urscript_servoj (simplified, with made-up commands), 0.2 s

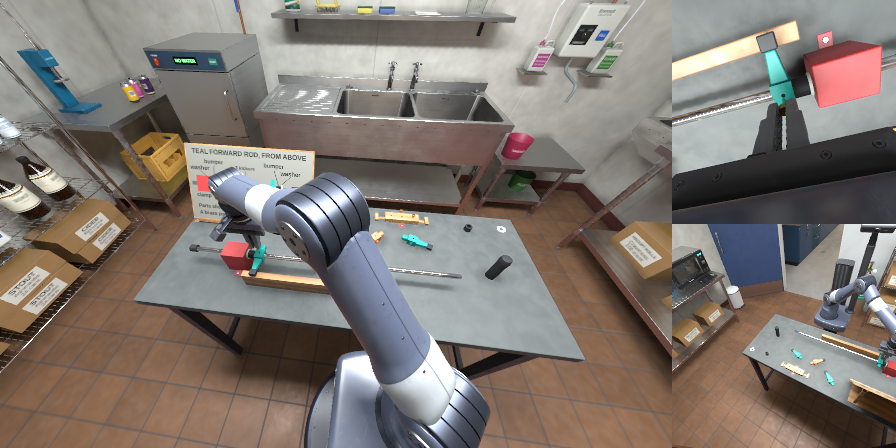R joints -55 49 56 0 75 53, 392 467 977, 0 0 -100, -2 100 0, 8. Torso joints 502. Base. Head 8 48. Camera 19 166 1525, 66 9 -74, 14 -99 0
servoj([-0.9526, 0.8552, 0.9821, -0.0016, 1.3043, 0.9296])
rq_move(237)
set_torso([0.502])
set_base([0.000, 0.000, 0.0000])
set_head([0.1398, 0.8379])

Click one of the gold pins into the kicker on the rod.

servoj([-0.9519, 0.8530, 0.9982, -0.0021, 1.2794, 0.9378])
rq_move(255)
set_base([0.000, 0.000, 0.0001])
